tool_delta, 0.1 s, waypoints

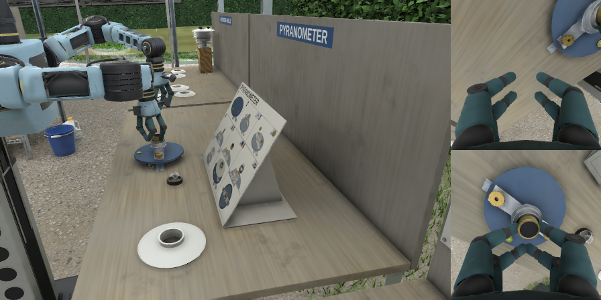R -268 411 1050, 4 100 -7, 74 -7 -66, 24, tips 18 -16 128, 19 24 131, -19 5 125, -19 -4 125. L -269 350 1248, 0 100 0, -55 0 -84, 30, tips 19 24 131, 19 -23 131, -19 -23 131, -19 23 131. Base. Camera 498, -1 41 91, 100 3 0

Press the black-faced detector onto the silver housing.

R500499517500502500486t501532481i500446459m500469472r500532472 L501500500500500500501t500499500i500500500m500500500r500499500 B500501500
